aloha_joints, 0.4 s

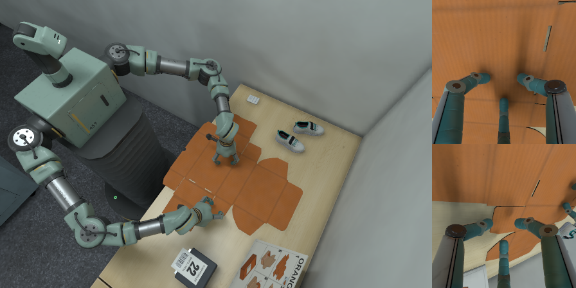R joints 72 22 -83 69 108 -67 -13, 623 -29 39, 15 48 -86, 26 82 51, 44, tips 0 -30 146, 26 15 146, -26 15 146. L joints 70 38 -81 87 107 -98 19, 540 209 19, 1 -8 -100, -50 86 -7, 55, tips 0 35 146, 31 -18 147, -31 -18 147. Torso joints 362. Base. Camera 803 -212 1111, -28 38 -88, 85 53 -4
[1.222, 0.657, -1.415, 1.521, 1.867, -1.716, 0.329, 0.39, 0.000, 0.035, 0.146, 0.031, -0.018, 0.147, -0.031, -0.018, 0.147, 1.257, 0.380, -1.451, 1.199, 1.883, -1.166, -0.227, 0.31, 0.000, -0.030, 0.146, 0.026, 0.015, 0.146, -0.026, 0.015, 0.146, 0.362, 0.000, 0.000, 0.000]

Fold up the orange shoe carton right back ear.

[1.200, 0.653, -1.411, 1.509, 1.851, -1.694, 0.308, 0.40, 0.000, 0.037, 0.147, 0.031, -0.018, 0.147, -0.031, -0.018, 0.147, 1.242, 0.343, -1.452, 1.164, 1.866, -1.152, -0.230, 0.32, 0.000, -0.030, 0.146, 0.026, 0.015, 0.147, -0.026, 0.015, 0.147, 0.362, 0.000, 0.000, 0.000]
